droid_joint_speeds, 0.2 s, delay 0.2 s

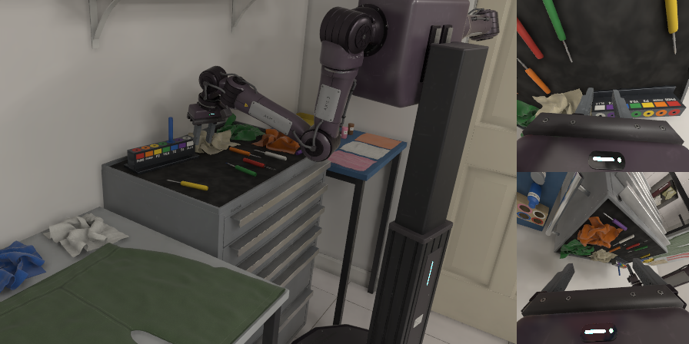R joints 66 94 -86 132 -31 10 64, 403 -190 1158, 35 66 -67, -88 47 0, 110. L joints 6 -4 20 109 3 -99 -30, 489 335 1051, 26 -2 -97, 12 99 1, 34. Torso joints 930. Base. Camera -652 1168 1545, 67 -64 -39, -67 -74 7

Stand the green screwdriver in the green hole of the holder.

[0.00, 0.01, 0.00, 0.01, 0.00, 0.00, 0.00, 0.00, -0.01, -0.06, 0.05, -0.01, -0.29, -0.16, -0.48, 0.69, 0.000, 0.000, 0.000, 0.00]
